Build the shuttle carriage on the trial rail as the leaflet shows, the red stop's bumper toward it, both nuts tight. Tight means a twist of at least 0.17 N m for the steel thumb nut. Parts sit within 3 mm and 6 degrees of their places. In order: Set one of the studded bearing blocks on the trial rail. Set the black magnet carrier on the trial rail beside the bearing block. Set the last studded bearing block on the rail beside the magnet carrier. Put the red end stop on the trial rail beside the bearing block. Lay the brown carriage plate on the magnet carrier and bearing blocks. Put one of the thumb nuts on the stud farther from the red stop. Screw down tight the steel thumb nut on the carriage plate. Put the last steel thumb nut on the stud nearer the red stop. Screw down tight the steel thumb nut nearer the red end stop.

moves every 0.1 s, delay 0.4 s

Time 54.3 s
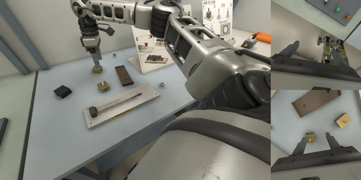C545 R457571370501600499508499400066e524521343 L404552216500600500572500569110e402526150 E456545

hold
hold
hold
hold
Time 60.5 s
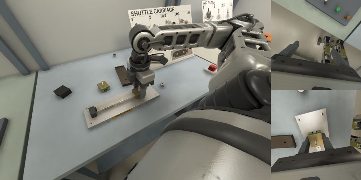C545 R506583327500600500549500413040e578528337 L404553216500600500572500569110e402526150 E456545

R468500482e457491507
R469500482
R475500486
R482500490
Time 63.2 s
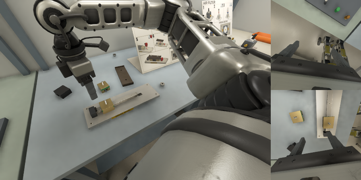C545 R460568318500600500567500426076e530517344 L404553216500600500572500569110e402526150 E456545

R455508520501487501500
R469511514501492501500
R482514508
R492510504
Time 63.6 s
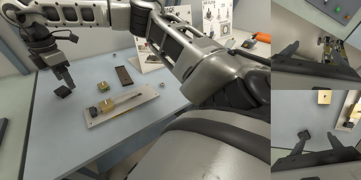C545 R436568328500600499581499441076e510517338 L404553216500600500572500569110e402526150 E456545

hold
R500501501500500500500
hold
hold
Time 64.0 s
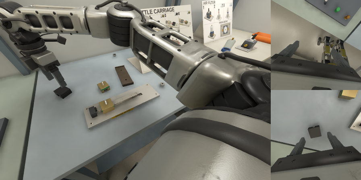C545 R425572333500600500586500449076e497521330 L404553216500600500572500569110e402526150 E456545

hold
hold
R499509499
R498519499
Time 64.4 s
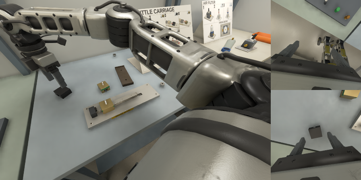C545 R425573334500600500586500449076e497522330 L404553216500600500572500569110e402526150 E456545

R498525499500499500500
R499526500
R499523500
R499517500
R500509500
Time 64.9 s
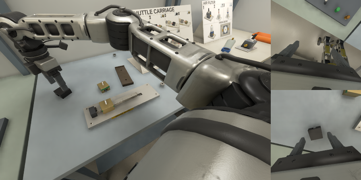C545 R424578333500600500586500449076e496524330 L404553216500600500572500569110e402526150 E456545

hold
hold
R500500500500500500460
R500500500500500500460
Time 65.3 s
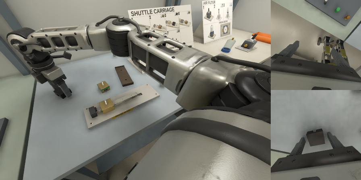C545 R424587333500600500587500450076e496528330 L404553216500600500572500569110e402526150 E456545

R500500500500500500460
R500500500500500500460
R499500500500500500490
R499500500500500500490
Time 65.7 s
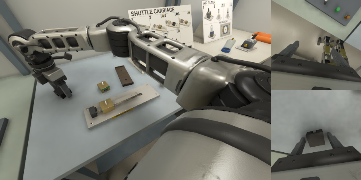C545 R424587333500600500587500450059e496529331 L404553216500600500572500569110e402526150 E456545

R500500500500500500490
hold
hold
hold
hold
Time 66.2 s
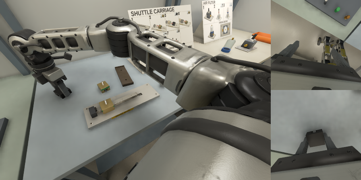C545 R424587333500600500587500450050e496529330 L404553216500600500572500569110e402526150 E456545

R500489500
R501477500
R506462500500503500500
R514455499500507500500
R532461499500510500500
R549475500500511500500
R559488500500511500500e557490526
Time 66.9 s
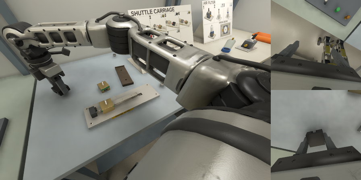C545 R424581333500600500586500450050e496527330 L404553216500600500572500569110e402526150 E456545

R562496499499510500500e558493521
R563500498499509499500
R564501499499509499500
R564500499499509499500
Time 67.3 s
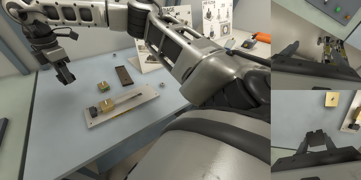C545 R440567333499600501578501437050e509518337 L404553216500600500572500569110e402526150 E456545

R563500499500510499500
R563500499500510499500
R563501499499509499500
R563501499499509499500
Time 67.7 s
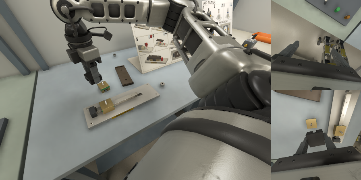C545 R467566332499600500569501427050e535517344 L404553216500600500572500569110e402526150 E456545

R561504499500509499500
R550515499500508499500
R537525500499506499500
R521527500
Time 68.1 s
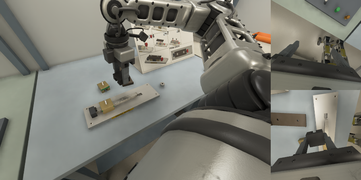C545 R494566332499600500558500418050e562521343 L404553216500600500572500569110e402526150 E456545

R508521500
R502512500
R500504500
hold
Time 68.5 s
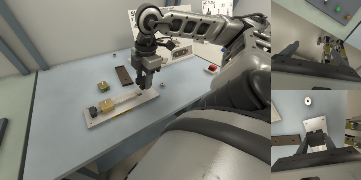C545 R513574331500600500549500413050e583528334 L404553216500600500572500569110e402526150 E456545

hold
R500500500
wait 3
R498506499
R496512498
R495512497
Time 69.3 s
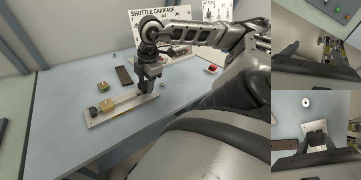C545 R514579331500600500549500413050e586530332 L404553216500600500572500569110e402526150 E456545

R494508496
R493504496501499501500
R493501496
R493499496500500500500
